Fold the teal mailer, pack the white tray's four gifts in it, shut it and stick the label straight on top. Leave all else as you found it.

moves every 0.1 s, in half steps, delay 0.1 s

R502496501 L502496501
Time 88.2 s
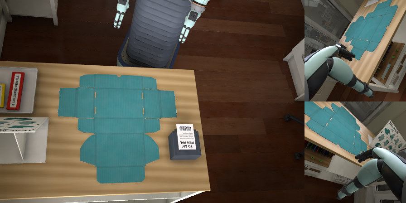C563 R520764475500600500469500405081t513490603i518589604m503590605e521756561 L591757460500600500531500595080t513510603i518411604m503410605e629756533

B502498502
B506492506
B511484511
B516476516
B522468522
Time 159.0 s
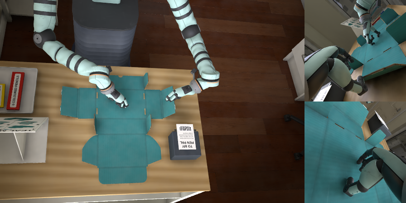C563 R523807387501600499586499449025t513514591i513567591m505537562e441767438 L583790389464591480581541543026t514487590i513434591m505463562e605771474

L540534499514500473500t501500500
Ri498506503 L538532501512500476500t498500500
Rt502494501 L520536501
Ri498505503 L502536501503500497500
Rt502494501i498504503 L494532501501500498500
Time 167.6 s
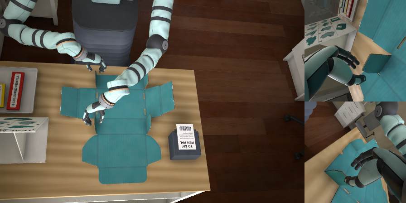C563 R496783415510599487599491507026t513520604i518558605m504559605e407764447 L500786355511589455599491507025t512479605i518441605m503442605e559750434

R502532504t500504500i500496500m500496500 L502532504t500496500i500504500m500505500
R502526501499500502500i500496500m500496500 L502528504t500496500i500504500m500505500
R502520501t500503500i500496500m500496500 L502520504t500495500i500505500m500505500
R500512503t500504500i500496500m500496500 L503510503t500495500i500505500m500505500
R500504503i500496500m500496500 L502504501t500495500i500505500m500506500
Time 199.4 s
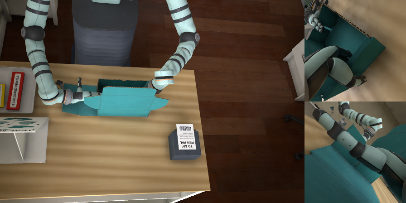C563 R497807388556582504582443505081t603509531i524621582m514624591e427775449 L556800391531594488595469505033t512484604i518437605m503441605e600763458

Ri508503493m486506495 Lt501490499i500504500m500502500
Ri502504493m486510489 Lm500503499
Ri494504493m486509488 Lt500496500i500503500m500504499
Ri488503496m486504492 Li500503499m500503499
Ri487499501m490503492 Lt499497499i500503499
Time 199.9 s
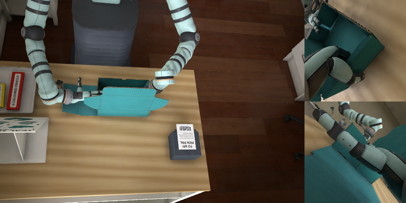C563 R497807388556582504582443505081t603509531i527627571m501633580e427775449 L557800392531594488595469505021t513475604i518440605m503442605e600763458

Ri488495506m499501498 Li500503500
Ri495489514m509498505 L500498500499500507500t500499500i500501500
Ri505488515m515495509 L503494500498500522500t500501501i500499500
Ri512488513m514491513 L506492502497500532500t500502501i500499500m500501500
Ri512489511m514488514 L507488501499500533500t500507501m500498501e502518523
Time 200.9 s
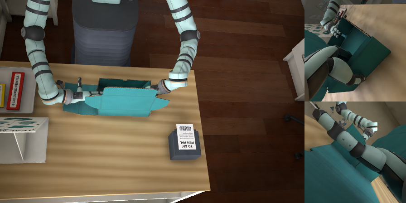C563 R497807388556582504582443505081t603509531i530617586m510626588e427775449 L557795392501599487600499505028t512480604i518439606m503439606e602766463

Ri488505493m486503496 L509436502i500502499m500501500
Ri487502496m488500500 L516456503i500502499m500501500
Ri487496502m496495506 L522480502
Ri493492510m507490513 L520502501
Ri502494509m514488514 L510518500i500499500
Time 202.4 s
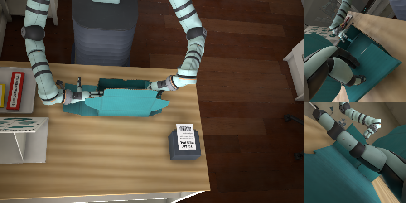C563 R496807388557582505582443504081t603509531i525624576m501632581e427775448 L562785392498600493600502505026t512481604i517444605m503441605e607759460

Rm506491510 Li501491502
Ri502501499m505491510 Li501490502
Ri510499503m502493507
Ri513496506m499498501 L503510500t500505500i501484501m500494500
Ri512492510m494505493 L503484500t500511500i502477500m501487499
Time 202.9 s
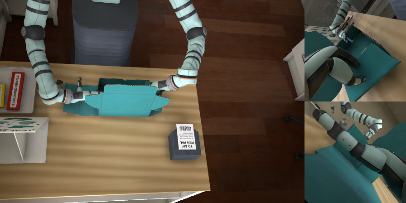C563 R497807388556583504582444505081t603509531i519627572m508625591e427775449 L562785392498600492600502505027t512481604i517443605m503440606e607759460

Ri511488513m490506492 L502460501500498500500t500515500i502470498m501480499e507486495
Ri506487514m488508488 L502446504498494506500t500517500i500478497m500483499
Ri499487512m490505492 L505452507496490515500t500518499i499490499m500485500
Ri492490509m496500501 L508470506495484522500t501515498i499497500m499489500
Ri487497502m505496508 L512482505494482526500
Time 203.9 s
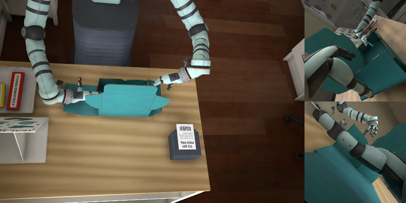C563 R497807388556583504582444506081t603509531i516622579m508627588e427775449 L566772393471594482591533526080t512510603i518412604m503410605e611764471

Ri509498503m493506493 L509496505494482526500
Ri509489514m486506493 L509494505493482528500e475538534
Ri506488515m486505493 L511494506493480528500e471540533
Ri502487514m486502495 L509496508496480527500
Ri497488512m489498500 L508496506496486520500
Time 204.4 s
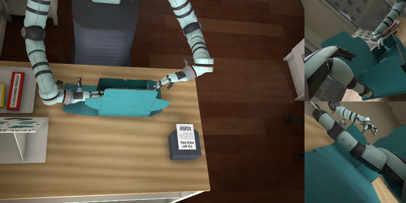C563 R497807388556583504582444505081t603509531i527621581m502632581e427775449 L568771394452582470573557538080t512510603i518412604m503410605e606773482

Ri493492507m496494507
Ri491500500m506495509 L500500500499498502500
Ri493508491m514496508
Ri497510489m514495507
Ri505510488m514491509
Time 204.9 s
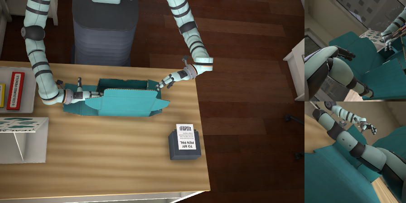C563 R497807388556583504582444505081t603509531i516616586m502631584e427775449 L569771395446577464564564542080t512510603i518412604m503410605e604777485

Ri511509487m509493506
Ri513504492m502500500 L497498500
Ri511497503m489506493
Ri505490513m486506493
Ri497491513m486505493
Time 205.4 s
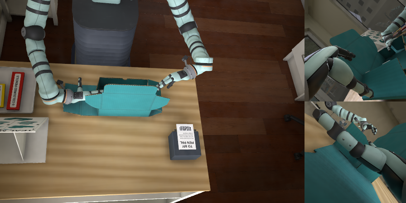C563 R497807388556583504582444505081t603509531i530627570m512628586e427775449 L569771394447577464564564542080t512510603i518412604m503410605e604777485

Ri489490513m486504492
Ri486490511m486504492
Ri487490509m492504492
Ri491495504m501503494
Ri501503497m512500501
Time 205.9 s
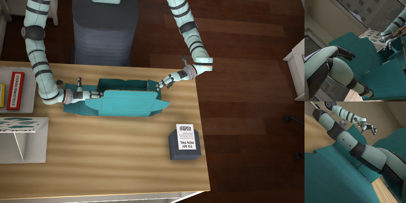C563 R497807388556583504582444506081t603509531i515614588m493636575e427775449 L569771394447577464564564542080t512510603i518412604m503410605e604777485

Ri512510489m515496507
Ri514510489m514493510
Ri514510486m512492510
Ri514504492m503495507
Ri510499500m492498502
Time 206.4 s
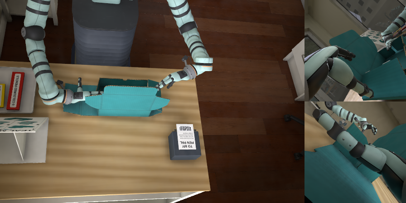C563 R497808388556583504582444505081t603509531i527627572m515630584e427775449 L569771394447577464564564542080t512510603i518412604m503410605e604777485

Ri502491513m486502498
Ri492490515m486505493
Ri486490514m486505492
Ri486489511m486504492
Ri487492507m490504492
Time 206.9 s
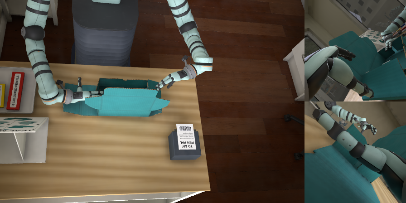C563 R497807388556582504582443505081t603509531i523620582m501632581e427775449 L569771394447577464564564542080t512510603i518412604m503410605e604777485

Ri494498501m499503494
Ri504505494m510500500
Ri513505495m515496507
Ri513506493m514493510
Ri514506490m513492509
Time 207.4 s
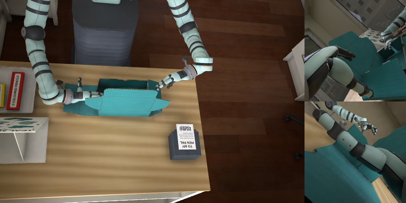C563 R497807388556583504582444506081t603509531i517619583m504635577e427775449 L569771394447577464564564542080t512510603i518412604m503410605e604777485

Ri514504492m505496505
Ri509500499m494502498
Ri499496507m486506493
Ri489497507m486505493
Ri486497506m486504492
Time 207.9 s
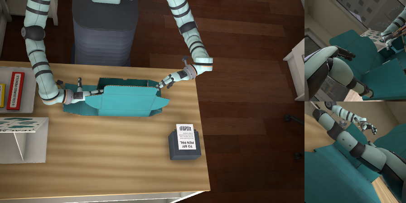C563 R497807388556583504582444505081t603509531i532625574m509631583e427775449 L569771394447577464564564542080t512510603i518412604m503410605e604777485

Ri486495507m486504492 L499506502
Ri488492509m489504492 L500532500500500503500
Ri495490511m497502496 L500556500499502504500
Ri506494506m509497505 L502566501496502505500
Ri513501499m514489516 L496558502497500503500
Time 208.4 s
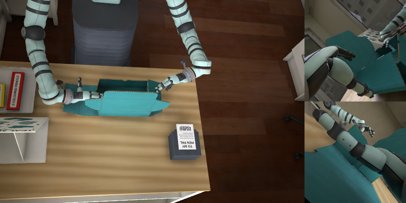C563 R497807388556583504582444506081t603509531i511617585m493638571e427775449 L569778394445575465563566541080t512510603i518412604m503410605e601779486

Ri513505494m514488516 L482530500
Ri514505492m514488513 L469506500
Ri514506490m508491509 L466498500501500498500
Ri509504493m499494508 L466498500503500497500
Ri499501501m487497505 L466498498504500493500
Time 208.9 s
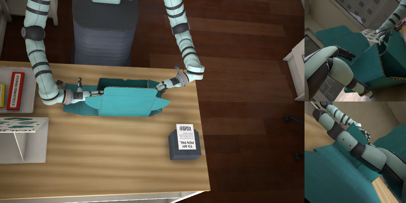C563 R497808388556583504583444505081t603509531i530623577m515624589e427775449 L564786394444575464562567541080t512511603i518412604m503410605e595782487

Ri488497507m486502499 L466498498504500493500e485504490
Ri486497507m486506493 L467500499505500494500
Ri486493509m486508489 L470502496506500492500t501500500
Ri489488512m488507489 L475500495505500491500
Ri496493507m494504492 L481498498504500493500
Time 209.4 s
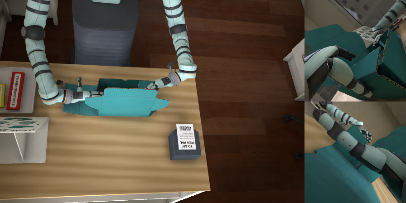C563 R497807388556583504582444505081t603509531i517622579m499631583e427775449 L555787393449580467567560543080t512511603i518412604m503410605e593783486

Ri508502498m504502497 L490498500t501498501
Ri513505495m514500501
Ri513505495m515499503 Lt501497501
Ri514504494m514496504
Ri514503494m509494507 Lt502496500
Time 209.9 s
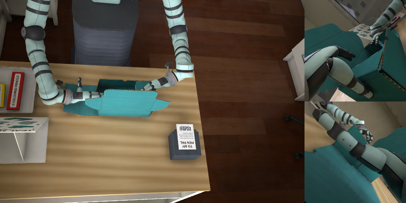C563 R497807388556583504582444505081t603509531i521619583m507635577e427775449 L553787393452582469569557544080t512512603i518412604m503410605e593783485

Ri510503493m500490512
Ri501504493m489487515
Ri491505493m486486514 Lt501497501
Ri487505493m486490509 Lt501496501
Ri487503494m486498501 Lt502495501
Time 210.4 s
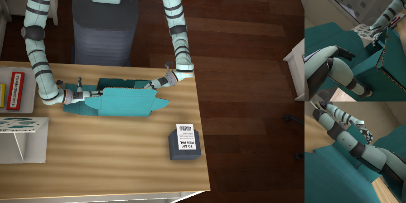C563 R497807388556583504582444505081t603509531i528626574m506622592e427775449 L553787393452582469569557544080t513509602i518412604m503410605e593783485

Ri487500499m487507492 Lt502495501
Ri494496506m494513485 Lt501497501
Ri504493511m504513484 Lt501499500
Ri512490514m514510485
Ri512489513m515504494
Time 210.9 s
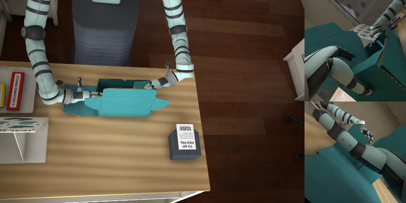C563 R497808388556583504582444506081t603509531i513625575m495633579e427775449 L553787393452582469569557544080t514507603i518412604m503410605e593783485

Ri511488512m514495507
Ri511490508m511490513
Ri508496502m503488515 Lt500499500
Ri503505495m492487515
Ri494512488m486489512
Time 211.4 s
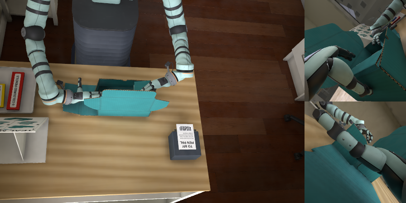C563 R497807388556583505582444505081t603509531i530612589m515629583e427775449 L553787393452582469569557544080t514507603i518412604m503410605e593783485

Ri489513485m486492509
Ri488509487m486498502
Ri487503493m486504495
Ri493498501m491510487
Ri502493510m501510487
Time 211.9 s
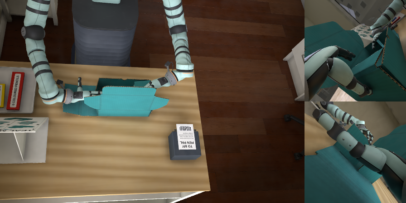C563 R497807388556583503582444506081t603509531i516628570m496624591e427775449 L553787393452582469569557544080t513507603i518412604m503410605e593783485

Ri512489515m513506493
Ri512491513m514505493
Ri512492510m515504492
Ri512492508m513503492
Ri509494505m506503493
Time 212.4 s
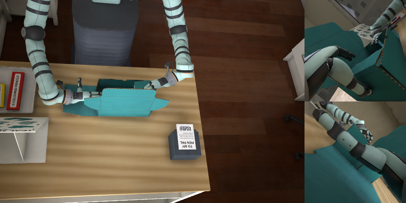C563 R497807388556583504582444505081t603509531i524619584m509634578e427775449 L553787393452582469569557544080t513507603i518412604m503410605e593783485

Ri502501498m495502497 Lt500497502i500501500m500502500
Ri491506494m485500501 Lt500493502i500505501m500505500
Ri489507494m485498504 Lt500494502i500505501m500506501
Ri493506494m486496506 Lt500497501i500502500m500506501
Ri499505494m488495505 Li500499499m500505500
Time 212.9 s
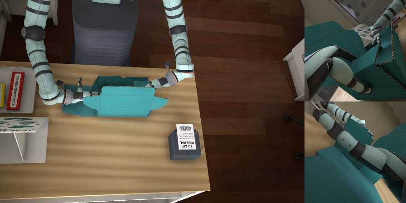C563 R497808388556583504583444505081t603509531i524617585m503635578e427775449 L553787393452582469569557544074t513503604i518419607m503414605e593783485

Ri501502497m494495505 Li500497498
Rm504495507 Lt500499500i500496498m500504499
Ri500501498m514493508 Lt501500500i500496498m500505500
Rm514493508 Lt500501500i500492498m500505500
Rm514494504 Lt501500500m500505500
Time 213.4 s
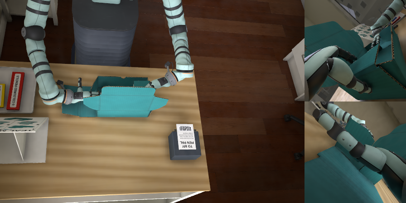C563 R497808388556583504583444505081t603509531i522619583m500628587e427775449 L553787393452582469569557544070t513504604i518421607m503421605e593783485

Rm511499499 Lt500499500m500505500
Rm504505495 L499496504t500499500m500505500
Rm494507493 Lm500505500
Rm486507493 Lm500505500
Rm486506493 Lm500505500
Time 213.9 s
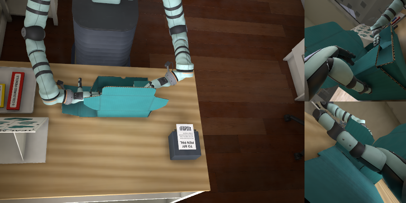C563 R497808388556583504583444505081t603509531i523620583m512629585e427775449 L553787393452582469569557544070t512504604i518413605m503429605e593783485

Rm486502496 Lm500505500
Rm489496504 Lm500505500
Rm497495506 Lm500505500
Rm508497505 Lm500505500
Rm514498503 Lm500505500
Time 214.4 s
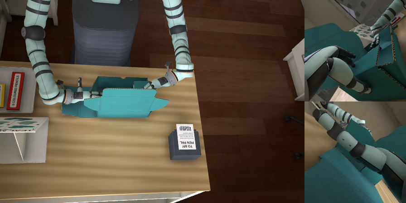C563 R497808388556583504583444505081t603509531i522620582m493631582e427775449 L553787393452582469569557544066t512504604i518413605m503437605e593783485

Rm514498502 Lt500491501i500504501m500502499
Rm514497502
Rm510496502 Li500504501m500502499
Rm498500500 L502498501501500498500
Rm492502499 L505496504503502497500t501495500
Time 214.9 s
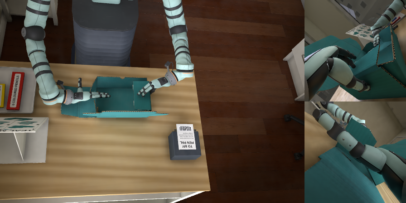C563 R497808388556583504583444505081t603509531i523620582m513627587e427775449 L553787393452582469569557544058t512499605i518417606m503439605e593783485

Rm491502499 L503500505504502495500i500501500
L500504503504502495500
L502504504502502494500
L503502505502502494500
L503504505504502495500
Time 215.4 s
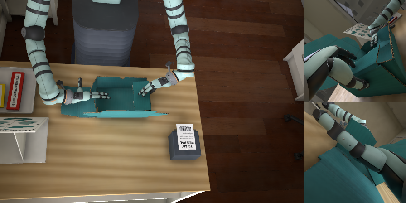C563 R497808388556583504583444505081t603509531i522620582m504629586e427775449 L554787394454584471572554544053t513494605i518419606m503437605e595782484

L502508504504502495500
L502508504504504495500
L502506504505504494500
L499510502506508487500m501508499
L496514499509514476500
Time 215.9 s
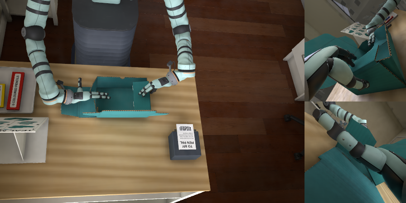C563 R497808388556583504583444505081t603509531i522620582m504629586e427775449 L555788394457587475575550544055t513494605i518419606m503433605e597780483

Ri501503495 L493520496511516470500
Ri501505493 L491526495511516468500
L494532495510518472500
Ri501504493 L498538496508518478500
Ri501504493 L501542498505518481500
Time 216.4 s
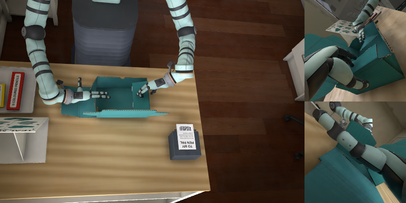C563 R497808389556583504583444505081t603509531i523624577m504629586e427775449 L554788393475595483590529533054t513494605i518419606m502436600e601773472

Ri500504493 L501546498505518481500
R501500498500500500500i500504493 L503500500500496503500
L506500499502496504500
Ri499500500 L503508500503502497500t500499500i500502500m501504504
R502496501i499497505
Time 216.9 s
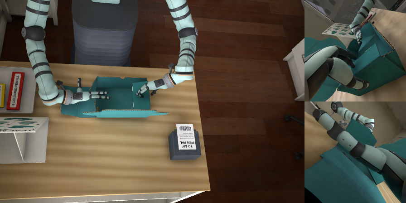C563 R497809388556583505582444505081t603509531i523627572m504629586e427775449 L554788392475595483592529528052t513494605i518419606m504440602e602772471

Ri500495507 Li500501500
Ri500496506 Lt500499500
Ri500496504
hold
Ri500499501
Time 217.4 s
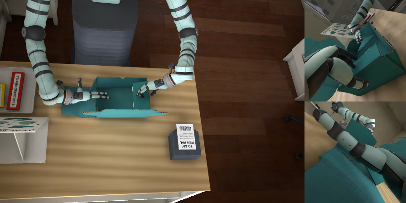C563 R497808388556583504583444505081t603509531i523622580m504629586e427775449 L554787392476596483592528527050t513493605i517421606m504440603e602771471

hold
hold
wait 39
R500480500 Lm500502502
R499462502 Lt500501500i500502500m500496502
R496460502 Li500505499m500489502
